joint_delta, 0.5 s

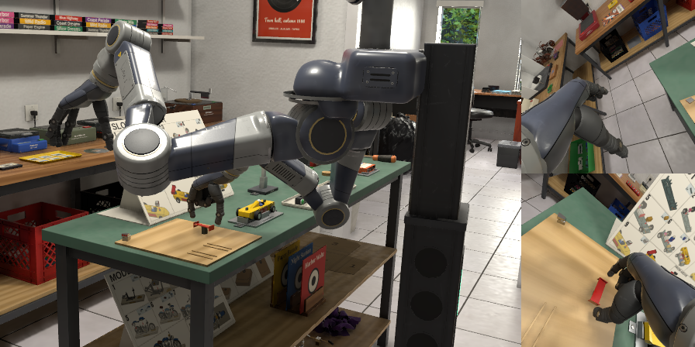R joints 36 26 -66 117 -4 -99 45, 455 -133 53, 3 -1 -100, 98 -21 3, 43, tips 15 7 124, 15 86 126, 6 43 74, -10 40 66, -22 40 59. L joints 32 84 -52 86 52 -99 37, 585 176 275, 0 0 -100, -100 0 0, 96, tips 15 12 123, 21 -106 124, 4 -106 125, -13 -107 122, -28 -104 102. Torso joints 588. Base. Camera -180 1237 499, 33 -92 -21, -94 -34 4

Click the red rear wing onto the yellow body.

R521467480485470533498499t500500500i499500499m500500500r500500500l500500500 B500500500
